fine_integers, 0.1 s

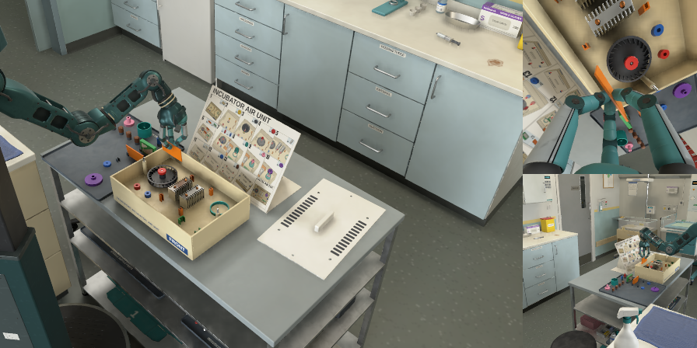R 392 -405 172, -5 4 -100, 11 99 4, 1, tips 0 -7 152, 10 6 153, -7 4 151. Base. Camera -1070 -787 1308, 76 4 -65, 9 -100 4
39248,-40494,17182,-1755,-30844,-588,124,0,-702,15187,1049,605,15259,-660,381,15106,0,0,0

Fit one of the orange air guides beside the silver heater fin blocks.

36410,-45437,16068,-1887,-30750,-589,0,0,261,14685,-440,-288,14364,428,-212,14414,-10,0,2
